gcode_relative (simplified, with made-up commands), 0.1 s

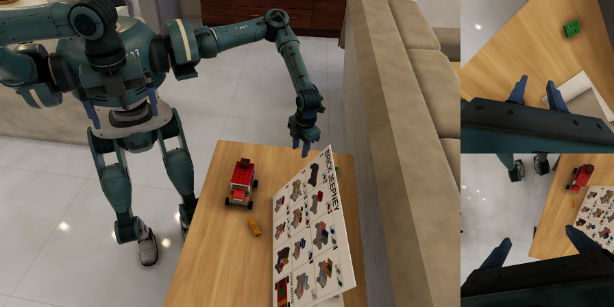R 416 15 505, 0 0 -100, 0 100 0, 110. L 306 532 127, 0 -1 -100, 98 18 0, 40. Base. Camera 1013 58 929, -68 21 -70, 32 95 -3

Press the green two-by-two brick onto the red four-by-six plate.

T2 G91 G1 X5.3 Y18.4 Z-7.1 A0.1 B0.1 C4.2 S39.6
